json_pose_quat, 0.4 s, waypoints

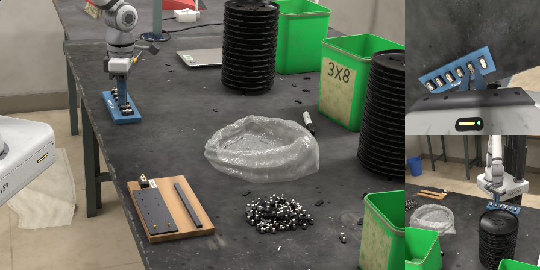R 279 340 806, 0 -1 -100, 27 -96 1, 10. Camera 919 -1003 1385, -27 87 -42, 95 31 3
{"arm": {"position": [0.279, 0.340, 0.806], "rotation": [0.004, 0.991, 0.135, -0.001], "gripper": 0.010}}

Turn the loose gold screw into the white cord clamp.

{"arm": {"rotation": [0.002, 0.927, 0.375, -0.002], "gripper": 0.007}}
